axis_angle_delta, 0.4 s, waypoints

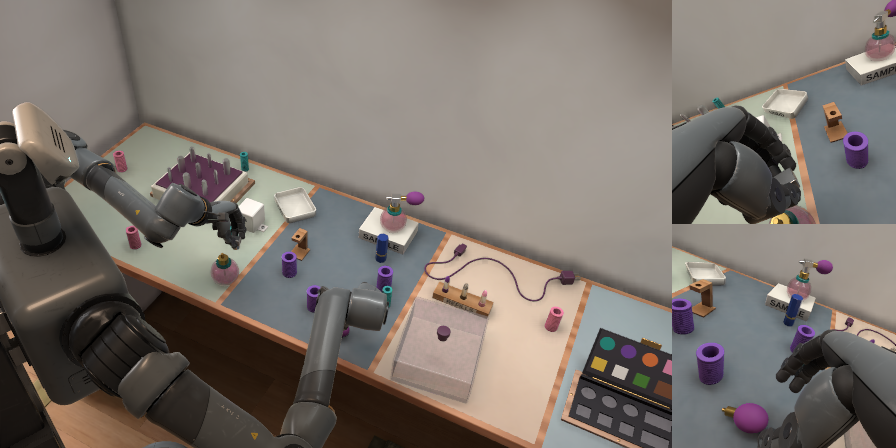R 566 -152 92, -15 31 -94, 90 43 0, 51, tips 17 13 124, 27 81 125, 6 80 125, -13 40 67. L 456 158 136, 17 -21 -96, -78 -62 0, 12, tips 17 -34 123, 25 -63 124, 6 -61 125, -14 -42 56. Base. Camera -27 -863 1230, 44 58 -68, 81 -59 3

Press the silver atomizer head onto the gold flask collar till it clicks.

right position: 0.0 0.1 0.0; gripper: 5.1; thumb: 0.0 0.0 0.0; index: 0.0 0.0 0.0; middle: 0.0 0.0 0.0; ring: 0.0 0.0 0.0
left position: -2.6 1.5 -0.6; rotation: 0.02 0.06 1.00 12.6; gripper: 0.0; thumb: 0.5 -2.8 -1.2; index: -0.1 1.5 -0.6; middle: 0.0 1.5 -0.7; ring: 0.0 0.0 0.0
base: 0.0 0.0 0.1
